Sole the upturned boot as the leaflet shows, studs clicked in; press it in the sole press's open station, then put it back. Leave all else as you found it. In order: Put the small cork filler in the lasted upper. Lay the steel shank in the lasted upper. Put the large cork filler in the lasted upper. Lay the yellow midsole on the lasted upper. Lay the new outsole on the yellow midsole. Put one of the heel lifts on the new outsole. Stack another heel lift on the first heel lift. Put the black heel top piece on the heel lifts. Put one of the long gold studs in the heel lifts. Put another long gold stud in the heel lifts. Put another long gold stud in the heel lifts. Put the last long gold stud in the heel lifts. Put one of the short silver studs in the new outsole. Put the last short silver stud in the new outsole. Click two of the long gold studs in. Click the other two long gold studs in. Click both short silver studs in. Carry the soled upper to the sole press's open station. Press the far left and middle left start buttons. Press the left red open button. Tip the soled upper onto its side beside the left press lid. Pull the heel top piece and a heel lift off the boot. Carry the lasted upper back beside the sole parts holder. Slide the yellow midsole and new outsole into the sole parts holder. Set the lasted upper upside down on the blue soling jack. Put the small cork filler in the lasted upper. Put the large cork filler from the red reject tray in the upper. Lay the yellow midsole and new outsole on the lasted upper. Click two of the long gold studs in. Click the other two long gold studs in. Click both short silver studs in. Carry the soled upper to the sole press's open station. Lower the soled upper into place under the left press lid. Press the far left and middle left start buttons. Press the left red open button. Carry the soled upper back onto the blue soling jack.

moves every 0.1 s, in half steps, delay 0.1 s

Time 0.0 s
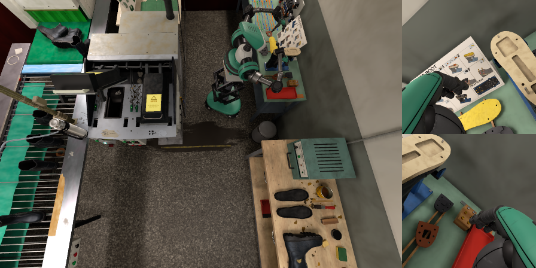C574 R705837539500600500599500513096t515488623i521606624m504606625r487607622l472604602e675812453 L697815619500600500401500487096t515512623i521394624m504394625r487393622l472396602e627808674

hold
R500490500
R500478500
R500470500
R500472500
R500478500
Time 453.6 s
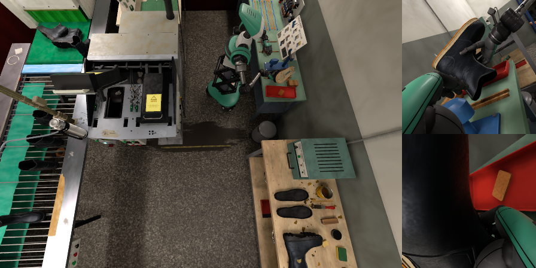C574 R721870532590481539542561433082t514503625i520604625m503596625r487595622l472597606e614852469 L693881610512582443476558578096t515512623i521394624m504394625r488393622l472395602e606874682

R498498499486500481500
R499496497486500481500
R499496497484500481500
R499496497484502481500
R496498499486502481500
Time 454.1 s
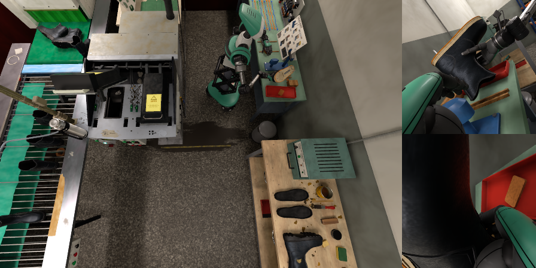C574 R721871531586472542550546427082t514503625i520604625m503596625r487595622l472597606e613855471 L693881610512582443476558578096t515512623i521394624m504394625r488393622l472395602e606874682

R499496497487500480500
R499496497487500480500
R499494497484500481500
R499494497484502481500
R500496496486502481500t507553490i501472504
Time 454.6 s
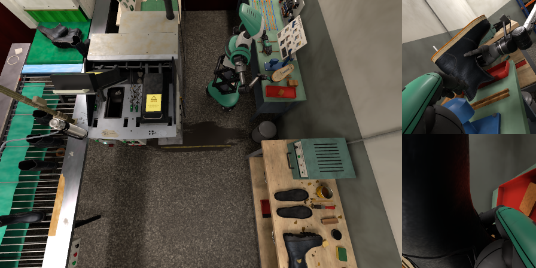C574 R721871530581463545556528422082t513502625i520603625m503595625r487595622l472597606e613858473 L693881610512582443476558578096t515512623i521394624m504394625r488393622l472395602e606874682

R499496497486500481500
R499496497486500481500
R499494497486502481500
R499496497486502481500
R499494497488500482500t509554490i500473504
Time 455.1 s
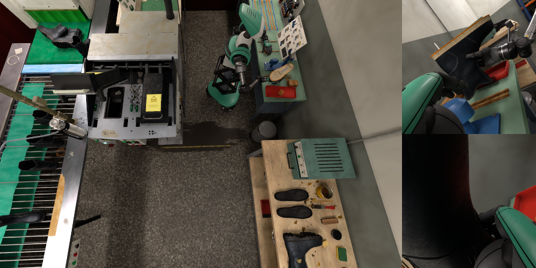C574 R720871529575455549558509419082t513502625i520603625m503595626r487595622l472597606e615860475 L693881610512582443476558578096t515512623i521394624m504394625r488393622l472395602e606874682

R499496497488500487500
hold
hold
R499494502500500500500
hold
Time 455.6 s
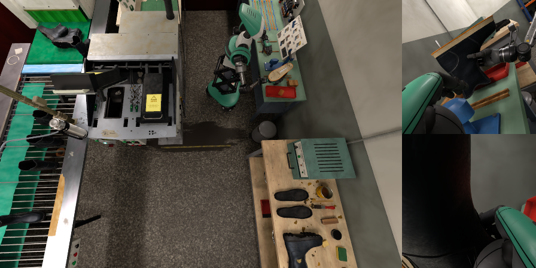C574 R720871529571452552558499419082t515502625i519603625m503595626r487594622l472597606e616861476 L693881610512582443476558578096t515512623i521394624m504394625r488393622l472395602e606874682

hold
L513472505502508494500
L528442511505518487500
R501494503 L541416516509526482500
R500490504 L546404518509530482500
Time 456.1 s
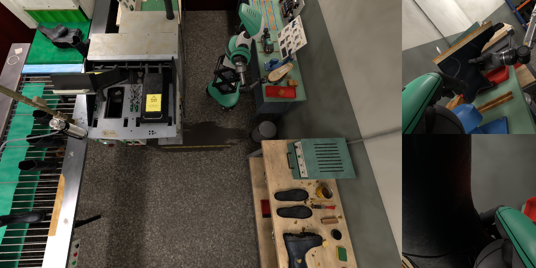C574 R720871529571452551558500419082t515502625i519603625m503595626r487594622l472597606e616861476 L696874611512582445486557581096t515512623i521394624m504394625r488393622l472395602e612874684

R502470512500492500500 L550398520510532480500e633460544
R502448518500482500500 L550396520511532478500
R503434520498478499500t506554490i501474504r500494500 L549396517511532478500
R500432522498476499500e499462476 L546396514510534480500
R502432522498476499500e500462478 L543398511510534480500
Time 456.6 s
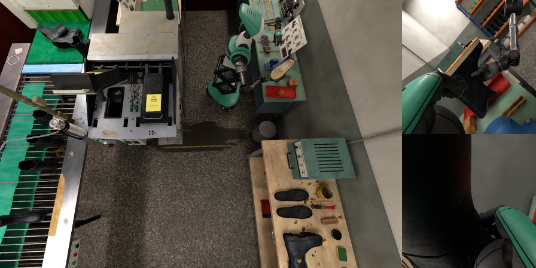C574 R720861532564452559567499426082t515502625i519603625m503595626r487594622l472597606e615858473 L709849617512586451519547586096t515512623i521394624m504394625r488393622l472395602e645863694

R501434524499476502500r500495500e501464481 L538402507511532478500e592398513
R501440524499478502500e501470486 L532410502510528480500e578410499
R501446524500478500500e503474488 L524418499509526482500e573436479
R502454527498476499500i501475504r500497501e506478491 L520422493507524483500e570456463
R502460527498476499500e507480492 L517426490507524483500
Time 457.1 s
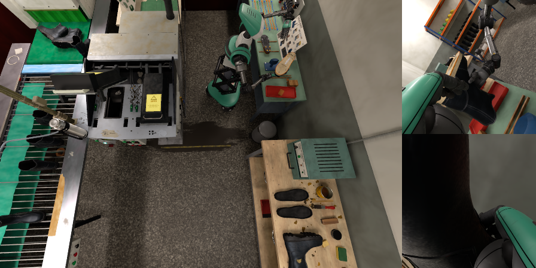C574 R720847539550451571581499442082t514502625i519603625m503595626r487594622l472597606e616850469 L718826618514589456548533582096t515512623i521394624m504394625r488393622l472395602e668841695

R502470527497476501500r501495501e510484496 L514430486509524484500
R502476529499478502500t508554490r501493500e513486499 L510430485509524484500
R501484530500478500500 L507430481509524484500
R501488530498476499500 L507430481509524484500e548440450
R503492531498476499500 L506436474509524484500e534430462
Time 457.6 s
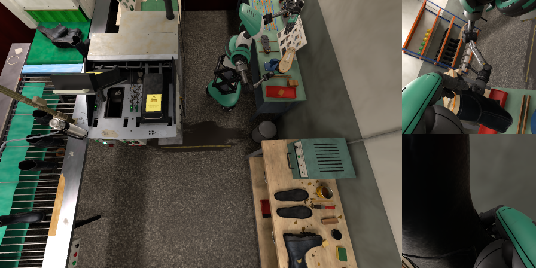C574 R720842547534452581592499460082t514502625i520603625m504595626r487594622l472597606e619846468 L722809615517590460568519571096t515512623i521394624m504394625r488393622l472395602e686832681

R503494531500478500500r500495501 L505442465509524484500e527426464
R502496533499478502500 L501456455508520486500e524440460
R502494533497476501500 L497472449505516487500e518454466
R502494533498476499500 L494488444504514491500e510468474
R502492533498476499500 L492496443503510493500
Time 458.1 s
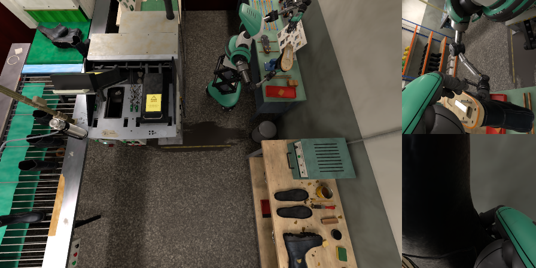C574 R721842555516452586598499481082t514502625i520603625m504595626r487594622l472597606e625844470 L723798605520591463581506558096t515512623i521394624m504394625r488393622l472395602e693816671

R502496533498478499500 L490504444502508494500
R502494533498478499500 L490508444502506494500
R502494533499478502500 L490510444501506496500
R502494533499476502500 L490510444501504496500
R502494533498476499500 L491510447501504496500
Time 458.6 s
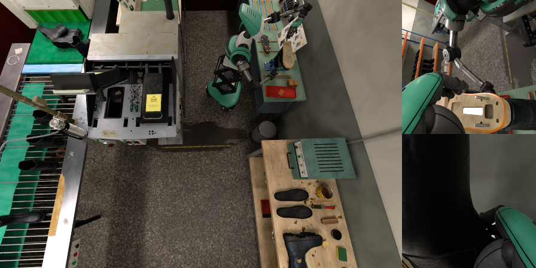C574 R721842563498452588600499501082t514502625i520603625m504595626r487594622l472597606e633841473 L722800590521591464585501553096t515512623i521394624m504394625r488393622l472395602e696813663

R502494533498478499500 L491508453501504496500
R501494535498478499500 L492504471
R501494535498478499500
R501492535498476499500
R501494535500476500500
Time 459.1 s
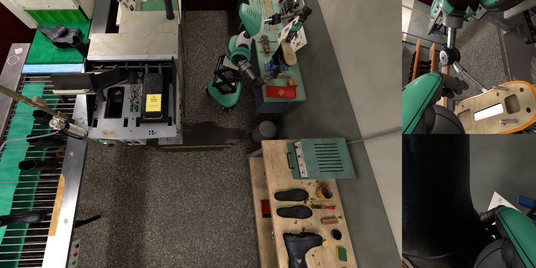C574 R721842572480453586598498522082t514502625i520603625m504595626r487594622l472597606e642838479 L721802582522591464586499551096t515512623i521394624m504394625r488393622l472395602e698813657

R501494535500478500500
R501494535498478499500
R501494535498478499500
R501496535498478499500
R502494533498478499500
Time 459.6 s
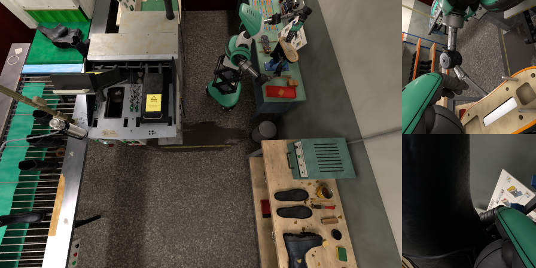C574 R721842580462452580591498542082t514502625i520603625m504595626r487594622l472597606e651836487 L721802582522591464586499551096t515512623i521394624m504394625r488393622l472395602e698813657

R502494529498482499500
R500494517498490499500
R497494507498496499500
R497494501t508555489i501476504m500485499
hold
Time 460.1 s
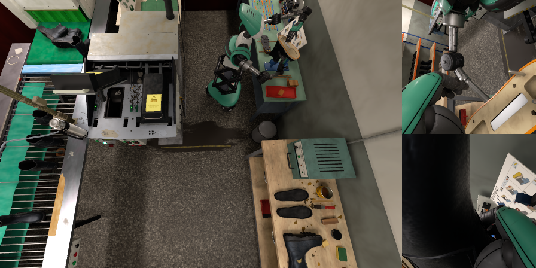C574 R721842585454453575586498552082t514502625i520603625m503595626r487594622l472597606e657835494 L721802582522591464586499551096t515512623i521394624m504394625r488393622l472395602e698813657

hold
hold
L496498500
hold
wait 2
L498504499506502502500
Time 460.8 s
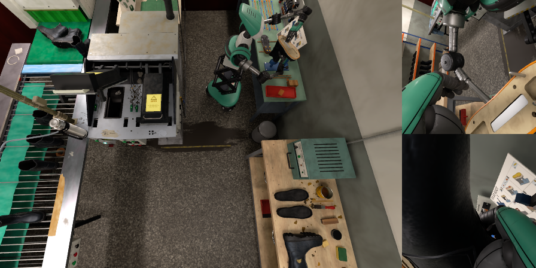C574 R721842585454453575586498551082t514502625i520603625m503595626r487594622l472597606e657835494 L720802582522591464586499551096t515512623i521394624m504394625r488393622l472395602e698813657

L498510499511502504500
L497514497514502508500e502486490
L498516495516500509500e500480494
L500516496517500507500e499482491
R497492501 L499514497515500506500e500486489
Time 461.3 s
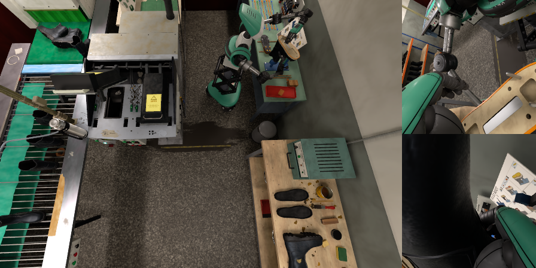C574 R721842585454453575586498551082t514502625i520603625m503595626r487594622l472597606e657835494 L721806582516596475586498550096t515512623i521394624m504394625r488393622l472395602e699810655

L499514497515500506500e501486487
L499518497514500508500e499490491
L499518497514502508500e501488487
L499520497515502506500e500490489
L498526499511500504500
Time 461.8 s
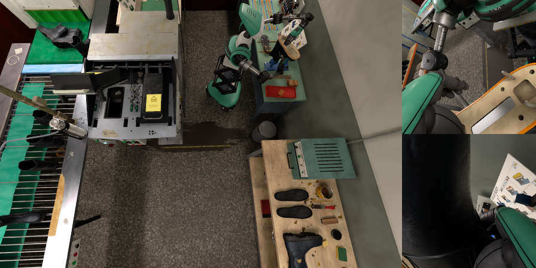C574 R721842585454453575586498551082t515502625i520603625m503595626r487594622l472597606e657835494 L721810582510599486587498549096t515512623i521394624m504394625r488393622l472395602e699807652

L497528501
L497530503
L497532503
L497532501
L497530501
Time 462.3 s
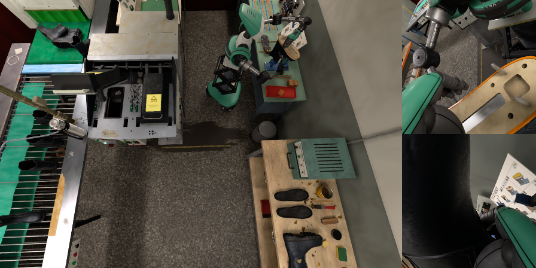C574 R721842585454453575586498551082t515502625i520603625m503595626r487594622l472597606e657835494 L721818582509599490587497550096t515512623i521394624m504394625r488393622l472395602e699810653

Ri501477504 L497518501
L497506501
hold
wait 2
L498500499t500491501i500505501m500505500r500505500l500504502
L501504498
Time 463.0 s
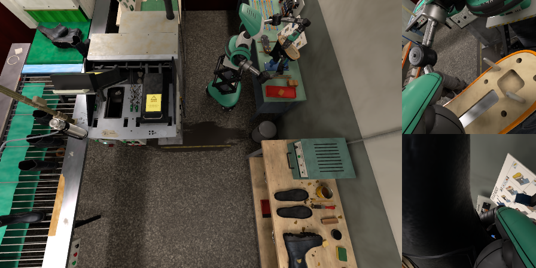C574 R721842585454453575586498551082t515502625i520603625m503595626r487594622l472597606e657835494 L721822582509599490587497550096t515512623i521394624m504394625r488393622l472395602e699813655

Lt499492501i500505501m500505500
Lt499499500i500497499m500505500r500504500
Lm500505500r500504500
Lm500505500r500504500l500497499
Lm500505500r500504500l500496498
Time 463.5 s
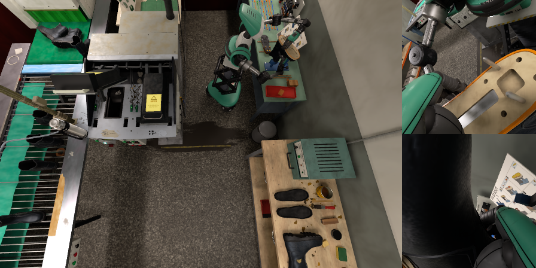C574 R721842585454453575586499551082t515502625i519603625m503595626r487594622l472597606e657835494 L721822582509599490587498550090t515505624i521398625m504402625r488400622l472399604e699813654

Lm500505500r500504500
Lm500505500r500499500
Rt506555489i502478504 Lt500488502i500503501m500502500r500501500
Lt501466500i500514503m500507500r500504500l500501501
Lt503447493i499525503m500513499r500507501l500502501
Lt504443490i499529503m500517499r500509501l500503501
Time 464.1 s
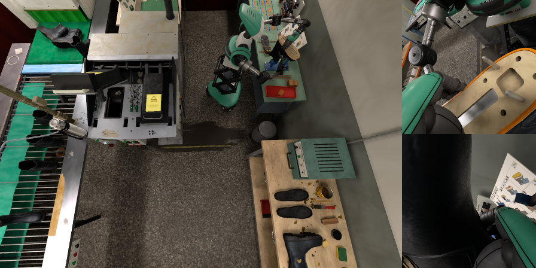C574 R721842585454453575586499552082t515502625i519603625m503595626r487594622l472597606e657835494 L721822582509599490587497550084t515502625i521400626m504406625r488402621l472395602e699813655

Lt503444488i499528502m500519498r500510501l500503502
L496498499500500500500m500520498l500504502
Ll500504502
R497498501501500498500t504542495i501484503m500489499r500496500 Li500526502l500502501
Rt501514501i500495502m500496500r500499500
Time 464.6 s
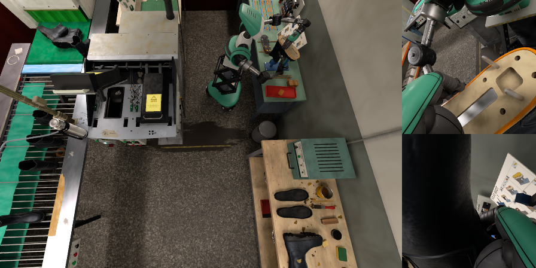C574 R721842584454453575586498552082t514502625i520603625m503595626r487594622l472597606e657835494 L721822582509599490587497549080t515499625i521403627m504406625r488402621l472403606e699813654

Rt500499500i500501500m500501500r500501500 L497498501l500502501
Rt500499500i500502499r500502500l500501499
R497496501t501499500m500502500r500502500l500502499 L497496501
Rt501500501m500503500r500503500l500503499 Ll500503501
Rt502495500i502501500m500507500r500506500l500505498
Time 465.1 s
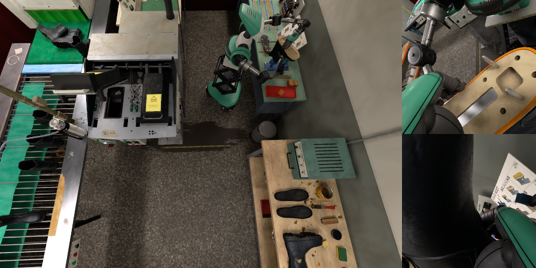C574 R721842585453453575585498552088t513498624i518604625m503596626r487596622l472597606e657835494 L721823582509599490587497549080t516499625i521403626m504406625r488402621l472406607e699813654

Rt502490499i503502500m501509500r501508500l500505497
Rt503491498r501507499 Lt501445489r500511501l500498499
Rt503492498i503502500r501505499
Rt501498500
Rt500501501
